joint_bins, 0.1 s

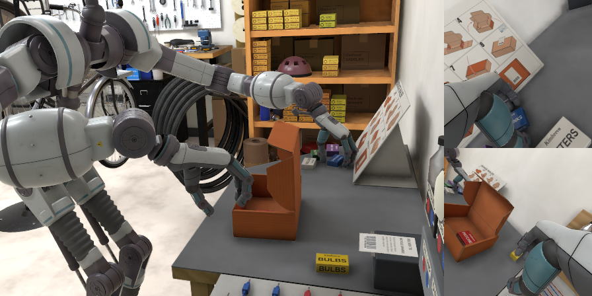R joints 43 75 -22 118 77 -41 -1, 658 -349 176, 22 15 -96, 80 53 26, 50, tips 21 23 153, 29 93 155, 6 93 154. L joints 68 55 -50 91 56 -53 15, 798 366 20, 0 0 -100, -97 26 0, 63, tips 21 -16 153, 30 -100 155, 6 -100 155. Torso joints 460. Base. Camera 993 -1142 591, -36 87 -32, 93 37 -6

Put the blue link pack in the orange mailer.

128 128 128 128 128 128 128 107 128 128 128 128 128 128 128 128 128 128 128 128 128 128 128 128 115 128 128 128 128 128 128 128 128 128 128 128 128 128
